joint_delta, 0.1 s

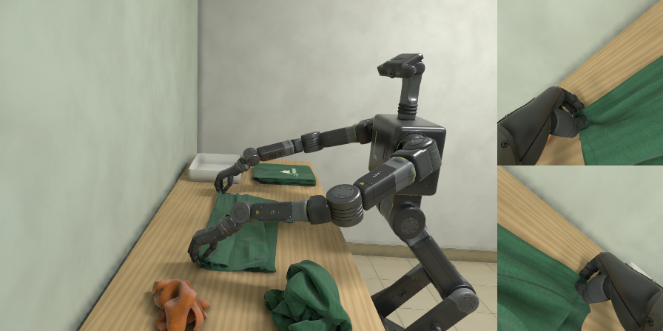R joints 68 33 -77 51 53 -35 30, 700 -301 28, 14 0 -99, 99 0 14, 0, tips 15 46 121, 16 60 125, 4 59 126, -13 53 121, -27 54 109. L joints 67 34 -76 52 53 -35 30, 697 307 27, 14 0 -99, -99 0 -14, 0, tips 18 -47 121, 24 -61 125, 3 -60 125, -13 -55 122, -27 -56 110. Torso joints 312. Base. Camera 524 1378 678, 3 -96 -29, -100 -5 5

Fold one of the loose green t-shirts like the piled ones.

R499498502494501506498501t505528484i503478491m500489495r500500500l500500500 L500497500495501502497500t502473484i497521491m501510496r500500500l500500500 B500500500
